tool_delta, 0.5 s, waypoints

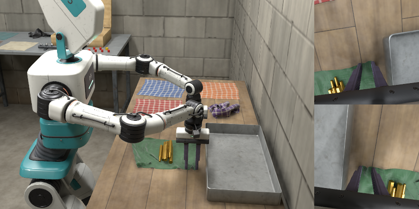R 142 862 1307, 1 100 0, -99 1 10, 31. L 162 862 1529, 0 100 0, 99 0 -10, 31. Base. Camera 876, 0 41 91, 100 0 0

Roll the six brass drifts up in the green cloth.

R501508501500500500491 L501493501501500500491 B500500500
